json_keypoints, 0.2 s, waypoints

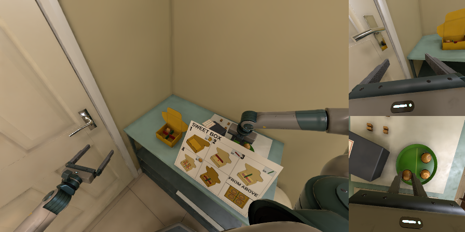R 441 -522 78, 10 -14 -98, -83 -55 -1, 34. L 625 239 131, 87 -46 -18, -48 -87 -11, 128. Base. Camera 131 -28 754, 69 -23 -69, -32 -95 0
{"right": {"points": [428.6, -505.1, 196.5, 463.2, -507.3, 78.5, 418.4, -537.1, 78.2]}, "left": {"points": [520.6, 293.6, 152.9, 589.3, 174.3, 122.8, 660.6, 302.9, 139.5]}, "base": [0.0, 0.0, 0.000]}

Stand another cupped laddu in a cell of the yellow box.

{"right": {"points": [459.8, -485.3, 250.4, 493.5, -487.9, 132.3, 450.0, -516.9, 132.1]}, "left": {"points": [520.7, 294.0, 152.5, 589.4, 174.6, 122.5, 660.7, 303.3, 139.1]}}
